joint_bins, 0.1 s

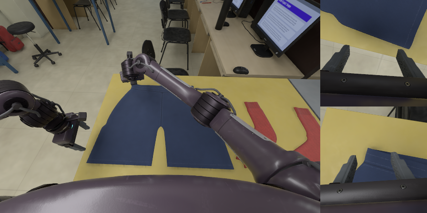R joints 63 -11 -59 49 -43 -57 88, 667 154 233, 58 14 -80, 23 -97 0, 62. L joints 89 91 -98 130 -78 -1 46, 325 330 216, 2 -13 -99, -99 -14 0, 86. Torso joints 694. Base. Head 0 55. Camera 127 3 739, 57 0 -82, 0 -100 0

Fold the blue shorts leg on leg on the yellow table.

128 128 128 128 128 128 128 143 126 127 128 128 127 128 114 199 128 128 128 128 128 128
